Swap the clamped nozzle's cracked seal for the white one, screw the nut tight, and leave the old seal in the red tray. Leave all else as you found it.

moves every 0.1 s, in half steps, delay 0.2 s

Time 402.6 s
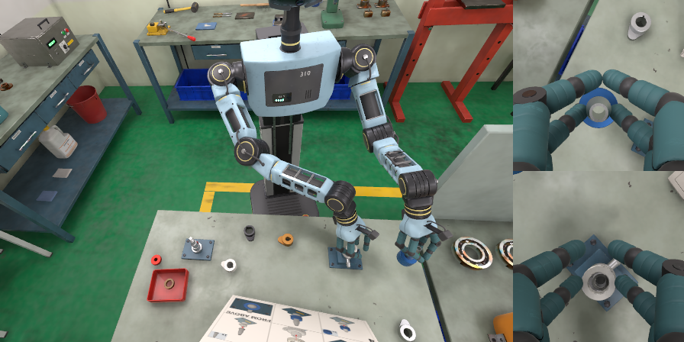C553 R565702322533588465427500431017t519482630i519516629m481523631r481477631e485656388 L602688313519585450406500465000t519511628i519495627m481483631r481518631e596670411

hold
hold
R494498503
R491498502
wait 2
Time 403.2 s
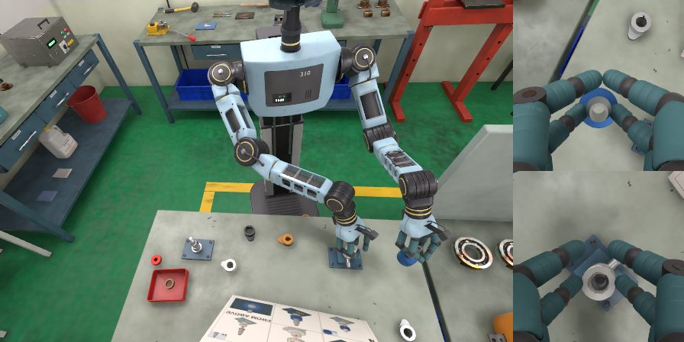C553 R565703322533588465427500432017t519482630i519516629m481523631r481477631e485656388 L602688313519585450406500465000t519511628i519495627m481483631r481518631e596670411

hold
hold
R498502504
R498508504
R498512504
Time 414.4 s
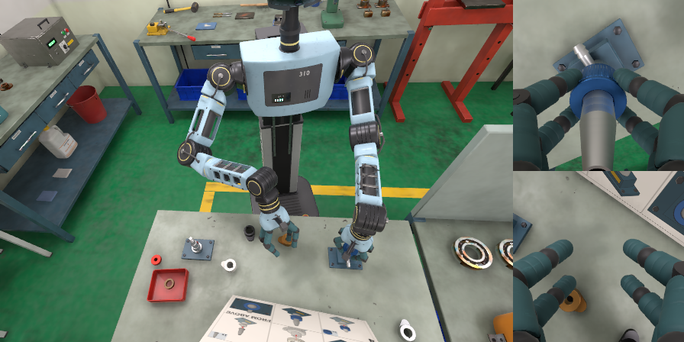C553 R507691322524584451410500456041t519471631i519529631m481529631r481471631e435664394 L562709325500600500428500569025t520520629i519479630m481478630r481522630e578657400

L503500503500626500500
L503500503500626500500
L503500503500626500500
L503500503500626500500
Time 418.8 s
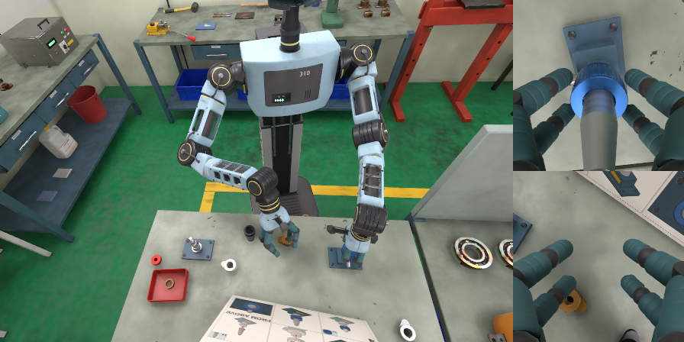C553 R507691322523584451410500456041t519471631i519529631m481529631r481471631e435664394 L562709325500600501516499599043t518530631i519471631m481470631r481530631e581655399

L501498504500374500500
L501498504500374500500
L500500503499374499500
L500500503499374499500
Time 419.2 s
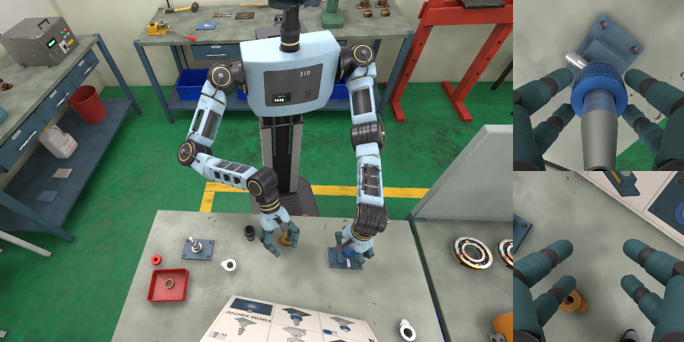C553 R507691322523584451410500456041t519471631i519529631m481529631r481471631e435664394 L562709325499600500440499580043t518530631i519471631m481470631r481530631e579657400

L501498504500374500500
L501498504499374501500e492500500
L501498504499374501500
L501498504499374499500
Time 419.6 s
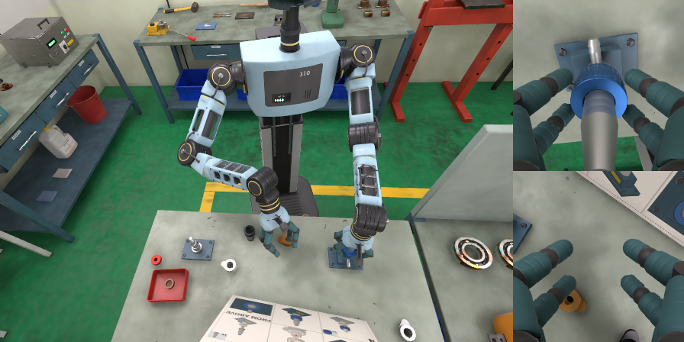C553 R507691322524584451410500456041t519471631i519529631m481529631r481471631e435664394 L562709325499600500401499513043t518530631i519471631m481470631r481530631e577658400

L500498503500374500500
L500500503500374500500
L500500503500380500500t500495500i500504501m500505500r500496501
L501498504500412500500
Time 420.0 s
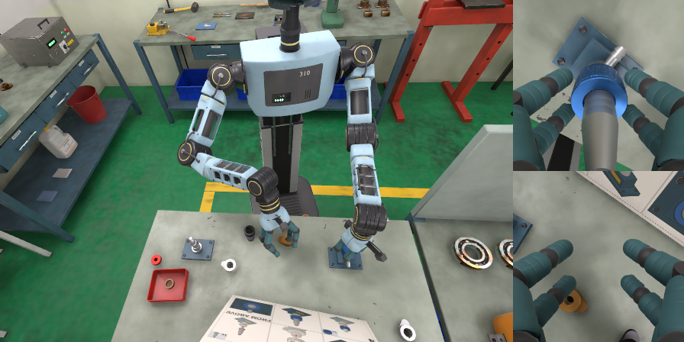C553 R507691322523584451410500456041t519471631i519529631m481529631r481471631e435664394 L562709325500600500422500437043t518529631i519471631m481470631r481530631e575658401

L501498504499450499500t500495500i500504500m500505500r500495500
Lt500495500i500505500m500506500r500495500
Lt500495500i500505500m500501500r500494500
L501498504500500500500t501500500i500505500r500498500
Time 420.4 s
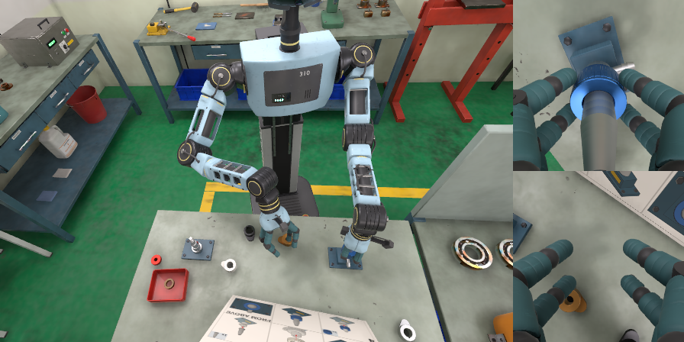C553 R507691322524584451410500456041t519471631i519529631m481529631r481471631e435664394 L562709325500600500462500407034t518525631i519474631m481474631r481526631e573659401

L501498504500508500500t500493498i500510497m500512496r500490497
L501498504500544500500t500481493i500529488m500532487r500471488
L501498504500586500500t500471486i500541476m500543475r500458476
L501498504500614500500m500542476r500458476
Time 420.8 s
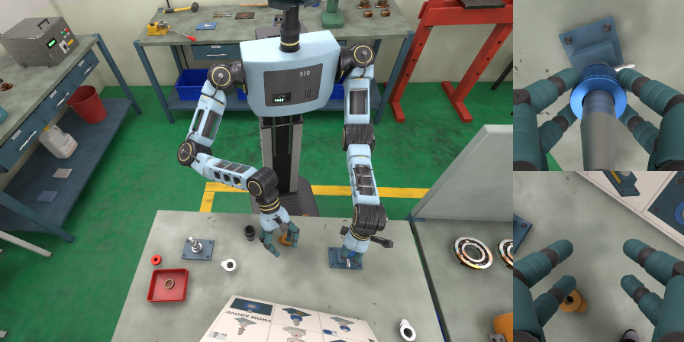C553 R507691322524584451410500456041t519471631i519529631m481529631r481471631e435664394 L562709325501600500460500409029t519522631i519477631m481476631r481524631e573659401

L501498504500624500500t499471485i500542473m500544472r500456472
L503496503500626500500t498471485i500543471m500544471r500455470e520490492
L503496503500626500500m500544471
L503496503500626500500r500456471
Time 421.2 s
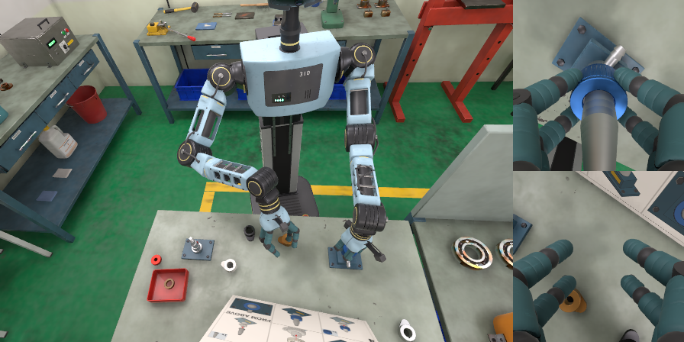C553 R507691322524584451410500456041t519471631i519529631m481529631r481471631e435664394 L562709325500600500410500456025t520520630i519479631m481479631r481522631e574659401

L501496504500626500500
L501496504500626500500
L501496504500626500500
L501496504500628500500
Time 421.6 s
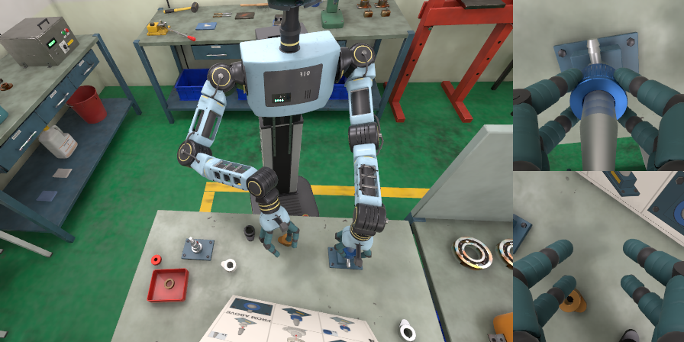C553 R507691322524584451410500456041t519471631i519529631m481529631r481471631e435664394 L562709325500600500403500524025t520520630i519479630m481479631r481522631e578658400

L503498503500626500500
L503498503500626500500
L503496503500626500500
L503498503500626500500
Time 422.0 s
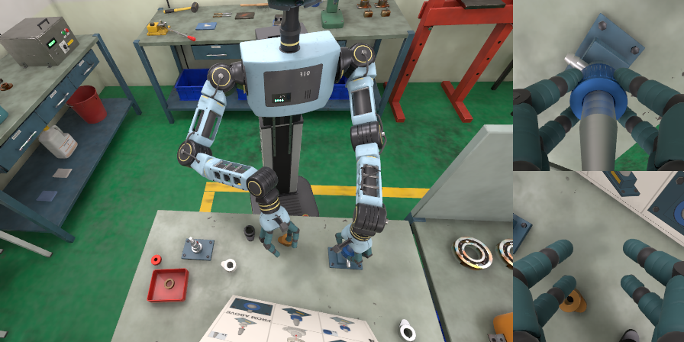C553 R507691322524584451410500456041t519471631i519529631m481529631r481471631e435664394 L562709325500600500459500591025t520520630i519479630m481479631r481522631e580657400

L503498503500626500500
L503498503500626500500
L503498503501626499500
L503498503501626499500
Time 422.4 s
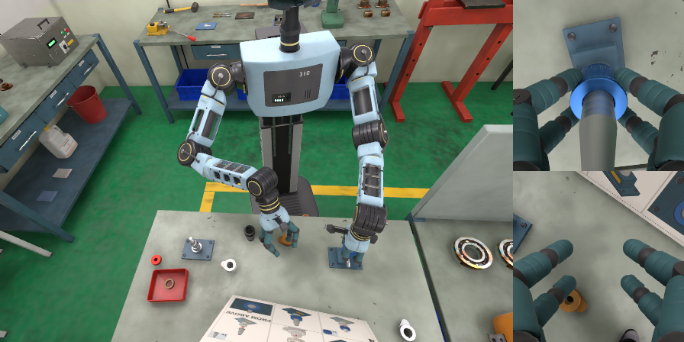C553 R507691322524584451410500456041t519471631i519529631m481529631r481471631e435664394 L562709325499600500537500593025t520520630i519479630m481479631r481522631e581656399

L503498503500626500500
L503498503500626500500
L503498503499626499500
L503498503499626499500
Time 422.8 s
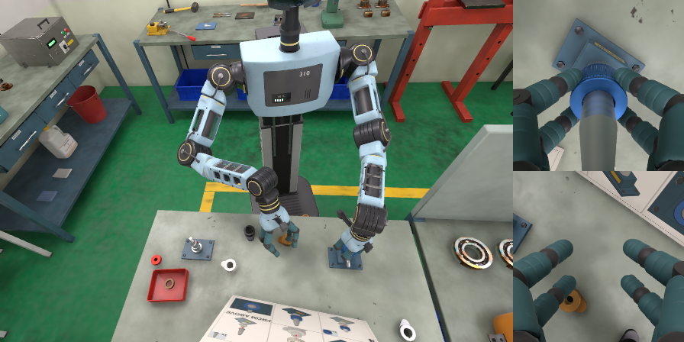C553 R507691322524584451410500456041t519471631i519529631m481529631r481471631e435664394 L562709325500600501593500538025t520520630i519479630m481479631r481522631e583654399

L503498503500626500500
L503498503501626499500i501543471m501544471r501456470e503482494
L501498501500626497500i501543471m501544471r501456470
L500498503499626499500i501543471m501544471r501456470
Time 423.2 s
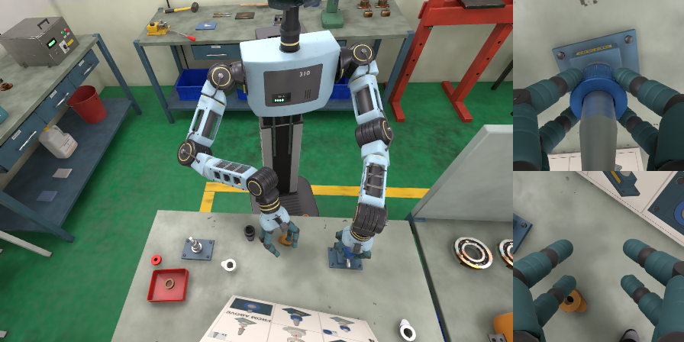C553 R507691322524584451410500456041t519471631i519529631m481529631r481471631e435664394 L562709325500600501592501460025t520520630i519479630m481478631r481522631e584654398

L500498503500626500500i501543471m501544471r501456471
L501498504500626500500i501543471m501544471r501456471
L501498504499620499500t499478490i501535481m501536481r501464481
L501498504499588499500t499492498i500513496m500513496r500487496
